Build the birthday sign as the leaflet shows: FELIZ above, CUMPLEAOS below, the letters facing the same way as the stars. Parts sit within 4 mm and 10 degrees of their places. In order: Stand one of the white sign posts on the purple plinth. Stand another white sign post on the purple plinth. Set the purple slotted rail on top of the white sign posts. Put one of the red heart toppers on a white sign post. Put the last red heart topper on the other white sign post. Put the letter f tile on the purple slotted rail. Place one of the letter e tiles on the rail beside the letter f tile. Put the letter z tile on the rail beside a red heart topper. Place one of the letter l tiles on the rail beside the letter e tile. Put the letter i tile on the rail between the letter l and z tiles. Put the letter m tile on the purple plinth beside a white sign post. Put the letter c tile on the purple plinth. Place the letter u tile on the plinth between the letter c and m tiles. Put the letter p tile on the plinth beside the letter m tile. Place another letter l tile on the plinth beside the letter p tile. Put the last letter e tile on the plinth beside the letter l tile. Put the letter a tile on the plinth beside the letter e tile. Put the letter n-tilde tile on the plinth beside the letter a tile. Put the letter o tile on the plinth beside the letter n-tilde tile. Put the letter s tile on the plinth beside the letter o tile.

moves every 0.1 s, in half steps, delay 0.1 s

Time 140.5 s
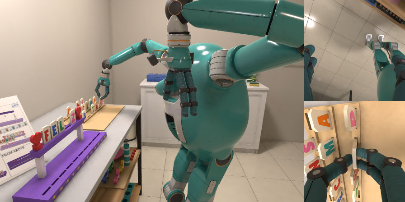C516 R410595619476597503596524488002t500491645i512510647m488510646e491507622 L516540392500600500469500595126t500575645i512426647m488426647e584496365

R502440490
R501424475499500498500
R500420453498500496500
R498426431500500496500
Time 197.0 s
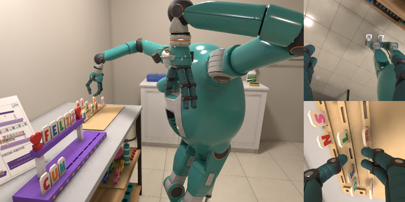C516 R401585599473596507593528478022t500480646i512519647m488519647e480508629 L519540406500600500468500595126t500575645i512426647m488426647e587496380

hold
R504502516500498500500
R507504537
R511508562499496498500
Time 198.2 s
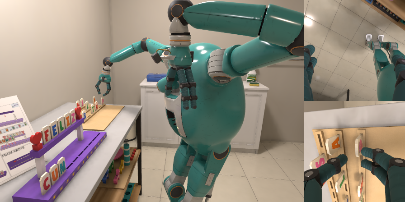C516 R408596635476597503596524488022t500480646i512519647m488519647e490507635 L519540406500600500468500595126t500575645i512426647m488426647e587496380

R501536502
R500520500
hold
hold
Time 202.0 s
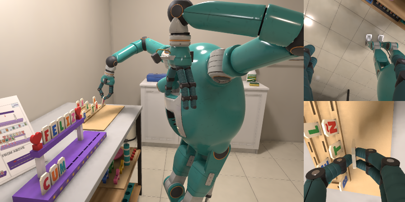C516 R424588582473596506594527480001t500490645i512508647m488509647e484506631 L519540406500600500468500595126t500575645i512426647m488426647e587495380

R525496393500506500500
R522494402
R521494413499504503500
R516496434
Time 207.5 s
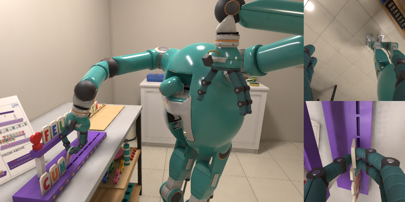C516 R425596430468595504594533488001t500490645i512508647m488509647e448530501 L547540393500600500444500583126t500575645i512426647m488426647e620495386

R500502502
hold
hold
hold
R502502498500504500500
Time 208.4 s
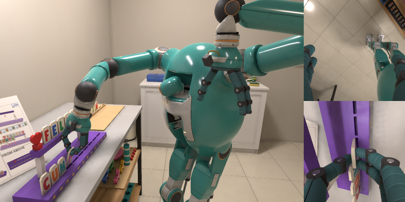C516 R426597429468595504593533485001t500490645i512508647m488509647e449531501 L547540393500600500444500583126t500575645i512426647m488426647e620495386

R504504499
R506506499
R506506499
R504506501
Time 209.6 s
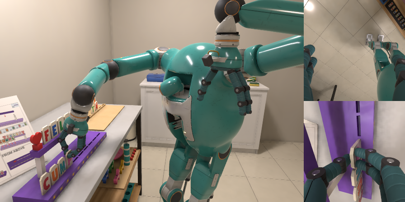C516 R423600430468595504593532485002t500489646i512508647m488508646e449533501 L547540393500600500444500583126t500575645i512426647m488426647e620495386

hold
hold
Rt500505498i500496499m500497499
R498500500t500501500i500500501m500500501
Rt500499500i500502500m500502500
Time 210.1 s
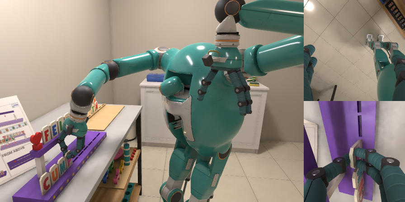C516 R422601430468595504593532485003t500488646i512508647m488508646e449533501 L547540393500600500444500583126t500575645i512426647m488426647e620495386

Rt500498500i500503500m500503500
R500500500t500496499i500504499m500504499
R500496500t500493499i500509500m500508500
R504480499i500509500m500508500
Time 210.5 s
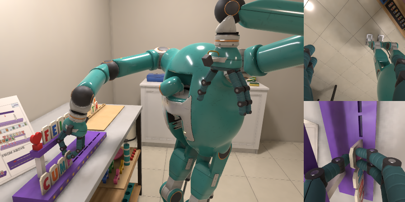C516 R422601430468595504593533485010t500485646i512511647m488512646e449533501 L547540393500600500444500583126t500575645i512426647m488426647e620495386

R507464503i500506500e493472506
R509456527
R514460556
R513476583
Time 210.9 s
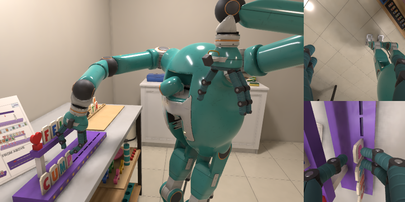C516 R424593434467594504593533485022t500480646i512519647m488519646e444527507 L547540393500600500444500583126t500575645i512426647m488426647e620495386

R514488599500500498500
R514496609
R514498609502500498500
R514500609
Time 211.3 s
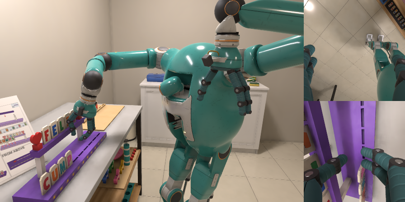C516 R427591455468595503593532485022t500480646i512519647m488519646e435525529 L547540393500600500444500583126t500575645i512426647m488426647e620495386

R516500609502500498500
R514500611501500496500e490482602
R514500609
R514500609502500498500
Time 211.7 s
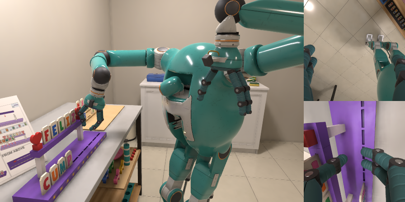C516 R430590479469595503594531485022t500479646i512519647m488519646e433522552 L547540393500600500444500583126t500575645i512426647m488426647e620495386

R514500607
R510498608502498498500
R502500610
R491500608
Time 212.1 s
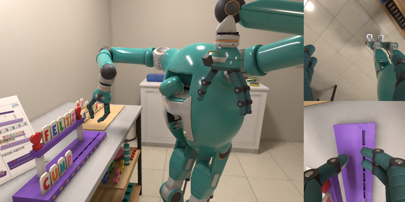C516 R433590503470595503595530486022t500479646i512519647m488519646e437517575 L547540393500600500444500583126t500575645i512426647m488426647e620495386

R483500608502500498500
R472498606
R464498603500500498500
R457500601500500498500
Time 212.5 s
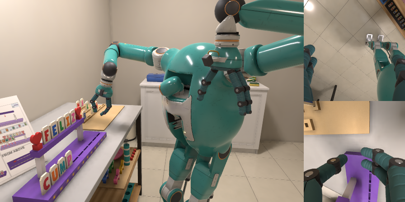C516 R429590526472596503595529487022t500479646i512519647m488519646e450510597 L547540393500600500444500583126t500575645i512426647m488426647e620495386

R451500600502500498500
R450500598
R450498598500498498500
R450500598
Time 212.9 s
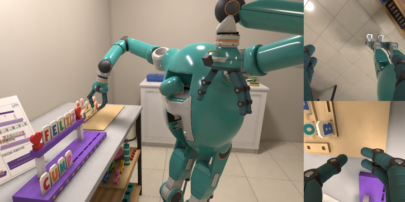C516 R418590547473596504595527487022t500479646i512519647m488519646e463502609 L547540393500600500444500583126t500575645i512426647m488426647e620495386

R450500598500500498500
R450500596
R450498598502500498500
R450498598
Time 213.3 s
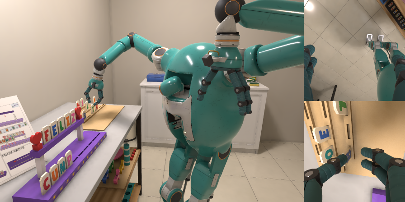C516 R407590568474597503596526487022t500479646i512519647m488519646e470498613 L547540393500600500444500583126t500575645i512426647m488426647e620495386

R450500596500498500500
R450502598500498500500
R450502596500498498500
R451508592
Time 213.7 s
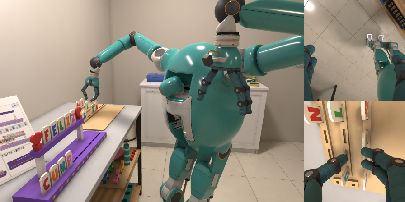C516 R395590592476597503596525488022t500479646i512519647m488519646e471498613 L547540393500600500444500583126t500575645i512426647m488426647e620495386

R456516584
R471530559
R484542532
R494544511
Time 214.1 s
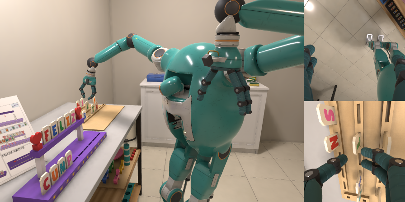C516 R389595605476597503596524488022t500479646i512519647m488519646e467502612 L547540393500600500444500583126t500575645i512426647m488426647e620495386

R498536502
R500522500
hold
hold
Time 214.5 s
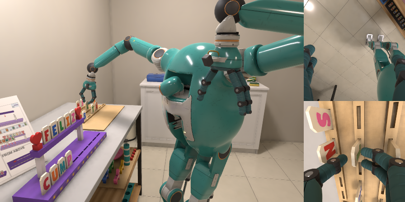C516 R388601606476597503596525488022t500479646i512519647m488519646e465504611 L547540393500600500444500583126t500575645i512426647m488426647e620495386

hold
hold
R500504500t500505500i500495500m500496500
R500506502500500498500m500495500
R500506502t500505500i500495500
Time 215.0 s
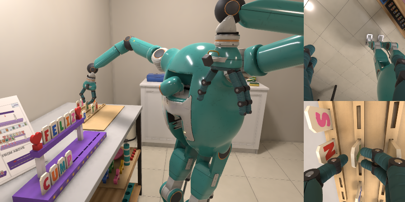C516 R388602606476597503596524488015t500484646i512515647m488516647e464504611 L547540393500600500444500583126t500575645i512426647m488426647e620495386

Rt500505500i500494500m500495500
Rt500505500i500495500m500495500
Rt500505500i500494500m500495500
Rt500505500i500494500m500495500
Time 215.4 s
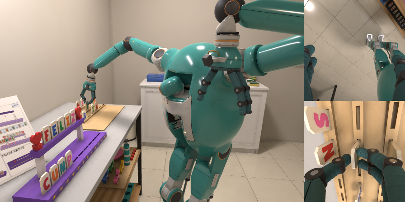C516 R388602606476597503596524488005t500488646i512510647m488511647e464505611 L547540393500600500444500583126t500575645i512426647m488426647e620495386

Rt500501500i500499500m500495500
R500496500t500503498i500497498m500498499
R504490499t500507496i500495497m500497497
R508486498t500510495i500492496m500495497
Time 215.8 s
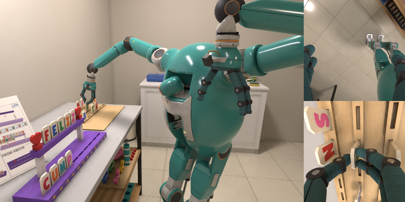C516 R388601606476597503596524488003t500489645i512509647m488510647e465504611 L547540393500600500444500583126t500575645i512426647m488426647e620495386

R510486498i500493497
R512482498t500508497m500494498
R514476499
R510468498
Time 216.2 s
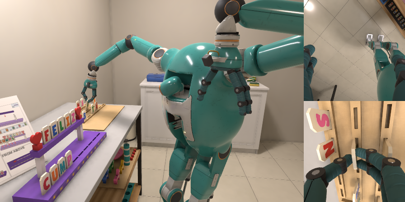C516 R391597606476597503596524488002t500490645i512509646m488510646e468501612 L547540393500600500444500583126t500575645i512426647m488426647e620495386

R504458497
R504440489
R510426478500500502500
R521428453
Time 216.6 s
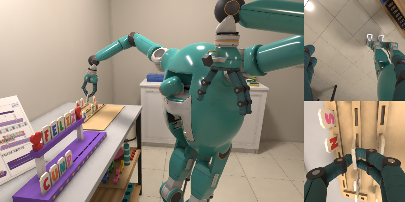C516 R392585603476597503596525488002t500490645i512509646m488510646e473496614 L546540393500600500444500583126t500575645i512426647m488426647e620495386

R529438431
R536458415500500500500
R538476407
R539486402500500502500
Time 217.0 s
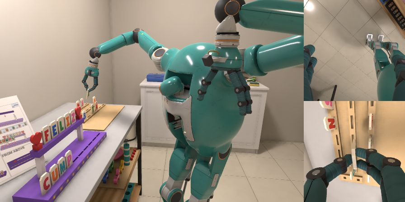C516 R400575586475597503596525488002t500490645i512509646m488510646e477492614 L547540393500600500444500583126t500575645i512426647m488426647e620495386

R539488402
R541490402
R539492402
R539492402500500500500
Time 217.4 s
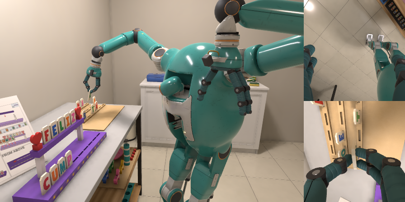C516 R409573565474596503596526488002t500490645i512509646m488510646e474493613 L547540393500600500444500583126t500575645i512426647m488426647e620495386

R539492402
R541492402500500502500
R541492400
R539492400
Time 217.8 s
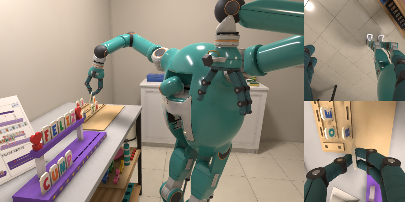C516 R418571540473596504595528488002t500490645i512509646m488510646e463500608 L547540393500600500444500583126t500575645i512426647m488426647e620495386

R537490401498502500500e430536445
R533490399
R528490396500500502500
R524492395
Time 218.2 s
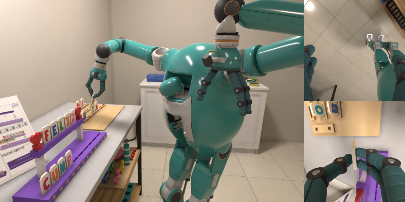C516 R425569521472596504595528488002t500490645i512509646m488510646e447509593 L547540393500600500444500583126t500575645i512426647m488426647e620496386

R519492394
R515490395
R511490396498500502500
R509492394
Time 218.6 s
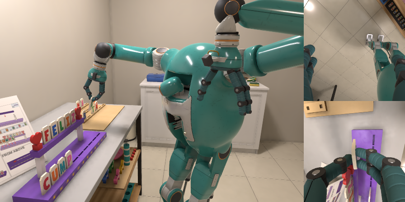C516 R428566496471596504595529488002t500490645i512509646m488510646e436515570 L547540393500600500444500583126t500575645i512426647m488426647e620496386

R509492394m500493497e482506389
R509492394e490496390
R507490394500500502500e501478394
R507494394e507482394
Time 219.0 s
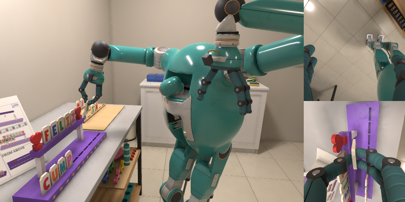C516 R430565475471596505595530488002t500490645i512509647m488510646e433515546 L547540393501600500444500583126t500575645i512426647m488426647e620495386

R507488394e514488397
R509500394
R506508397498500502500
R500532408
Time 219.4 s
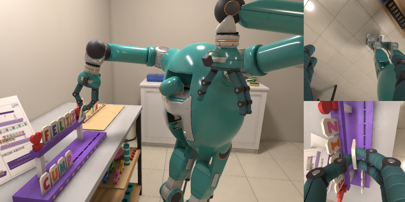C516 R431564452470595505594531487002t500490645i512509647m488510646e437514523 L547540393500600500444500583126t500575645i512426647m488426647e620495386

R495560425
R490586453498500502500
R485598478
R485596495498498502500
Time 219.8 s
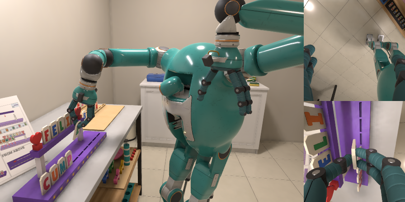C516 R429581441469595505594531487002t500490645i512509647m488510646e441523513 L547540393500600500444500583126t500575645i512426647m488426647e620495386

R488586500
R490564502
R492542502
R496522501
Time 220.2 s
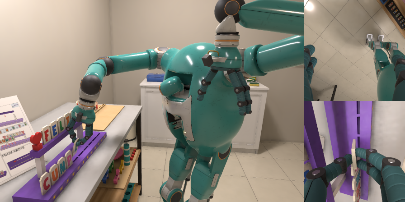C516 R427596441468595504594532488002t500490645i512509647m488510646e442531513 L547540393500600500444500583126t500575645i512426647m488426647e620495386

hold
hold
hold
R502506502498506500500
R504510501496512501500
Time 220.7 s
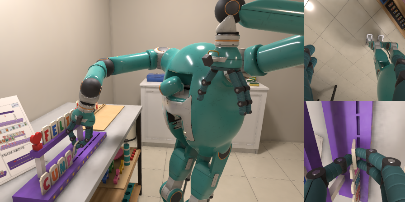C516 R427596441468595504594532488002t500490645i512509647m488510646e442532513 L547540393500600500444500583126t500575645i512426647m488426647e620495386

R504510501e500500498
R504506499
R506504499
R508504498
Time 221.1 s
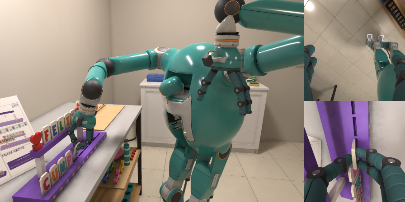C516 R428598441468595504593532483002t500490645i512509647m488510646e442532513 L547540393500600500444500583126t500575645i512426647m488426647e620495386

R504506499
R502506500
R492504502500502500500
R482502504
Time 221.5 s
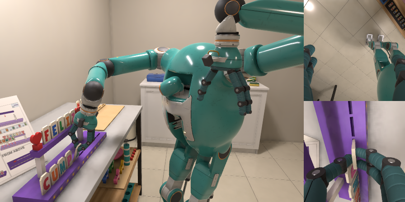C516 R428599441468595504593532482002t500490645i512509647m488510646e442533512 L547540393500600500444500583126t500575645i512426647m488426647e620495386

R478504502
R482506502
R488508502
R490508502
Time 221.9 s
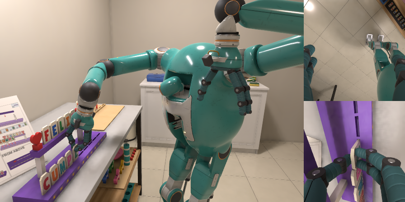C516 R425600441468595504593532482002t500490645i512508646m488510646e442533513 L547540393500600500444500583126t500575645i512426647m488426647e620495386

R494506501
hold
hold
Rt500506497i500495498m500495498
Rt500502499i500498499m500498499
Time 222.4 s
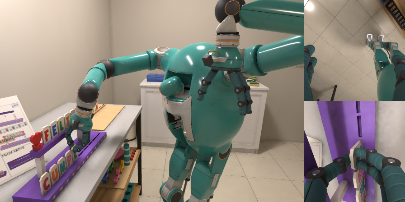C516 R424601442468595504593532482002t500489646i512508646m488509646e442533513 L547540393500600500444500583126t500575645i512426647m488426647e620495386

R498500500t500499500i500501500m500501500
Rt500498500i500503500m500503500
Rt500497499i500504500m500504500
R500496500t500496499i500505500m500505500
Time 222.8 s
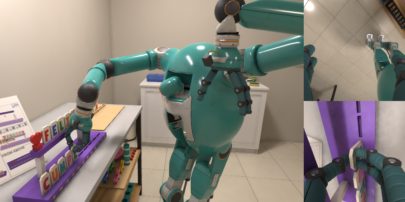C516 R424601442468595504593532482008t500486646i512510646m488512646e442533513 L547540393500600500444500583126t500575645i512426647m488426647e620495386

R504482499t500493500i500508501m500507501
R506464501
R511448512i500505500
R514438530500498498500t500499500m500502500
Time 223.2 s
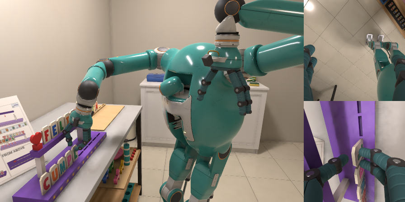C516 R425594443468595504593532482021t500480646i512518647m488518646e441530515 L547540393500600500444500583126t500575645i512426647m488426647e620495386

R514450560
R514468587m500501500
R514486601502500498500
R515492603e479484596
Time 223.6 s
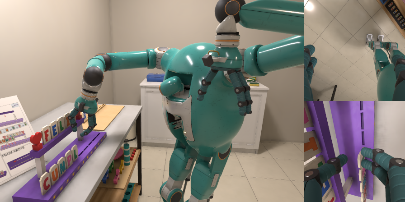C516 R428586457469595503593532483022t500480646i512519646m488519646e435525531 L547540393500600500444500583126t500575645i512426647m488426647e620495386

R515498603502498498500e485484597
R515498603
R513500605
R509498604502500498500
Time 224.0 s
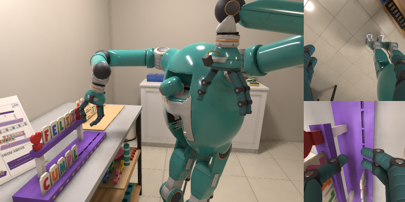C516 R431586479469595503594531484022t500480646i512519646m488519646e433522553 L547540393500600500444500583126t500575645i512426647m488426647e620495386

R503500604
R494500601501498496500
R480498602
R469498600
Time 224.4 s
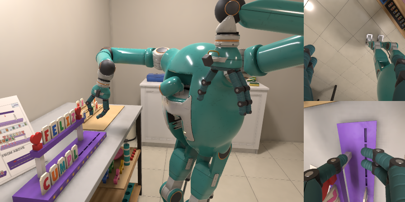C516 R431585502471596503595529485022t500480646i512519646m488519646e437518576 L547540393500600500444500583126t500575645i512426647m488426647e620495386

R458500596502500498500
R449500592
R442500587502498498500
R440498586
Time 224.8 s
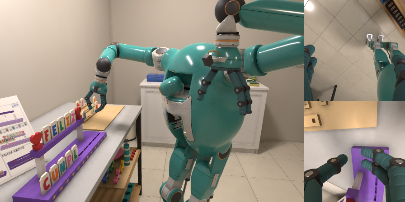C516 R422585522473596503595528485022t500480646i512519646m488519646e447512594 L547540393500600500444500583126t500575645i512426647m488426647e620495386

R438498586
R439498584500500498500
R439500584
R440500586502498498500
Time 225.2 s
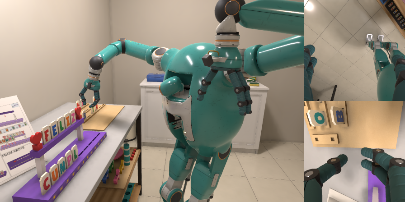C516 R409585540474597503595526486022t500480646i512519646m488519646e456506604 L547540393500600500444500583126t500575645i512426647m488426647e620495386

R440500586
R439500584
R439504584500498498500
R441510583
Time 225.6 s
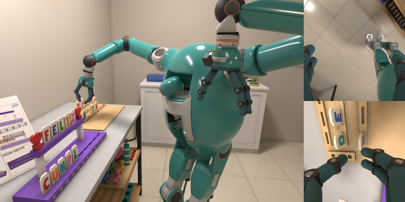C516 R395585559475597503596525487022t500480646i512519646m488519646e460504607 L547540393500600500444500583126t500575645i512426647m488426647e620495386

R448528574
R457544560
R475552536
R489552515500500500500
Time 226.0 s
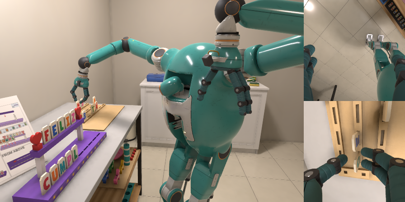C516 R385592574476597503596524488022t500480646i512519646m488519646e458508606 L547540393500600500444500583126t500575645i512426647m488426647e620495386

R498546502e486512491
R500536500
R500518498
hold
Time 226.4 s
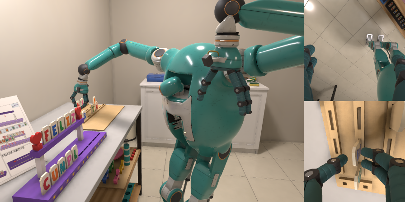C516 R384601574476597503596524488022t500480646i512519646m488519646e456510605 L547540393500600500444500583126t500575645i512426647m488426647e620496386

hold
hold
R500504498t500505500i500496500m500496500
R500508498
Rt500505500i500496500m500495500
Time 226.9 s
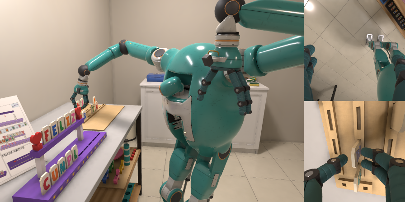C516 R384602574476597503596524488018t500482646i512517646m488517646e456510605 L547540393500600500444500583126t500575645i512426647m488426647e620496386

Rt500505500i500496500m500495500
Rt500505500i500496500m500495500
Rt500505500i500496500m500495500
Rt500505500i500496500m500495500
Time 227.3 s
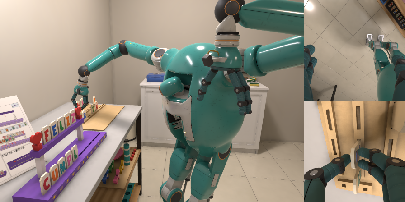C516 R384602574476597503596524488007t500488646i512513646m488512647e456510605 L547540393500600500444500583126t500575645i512426647m488426647e620496386

Rt500505500i500495500m500495500
R502496500t500502499i500500499m500499499
R504490499t500505497i500498498m500497498
R508486498t500508496i500495498m500494497
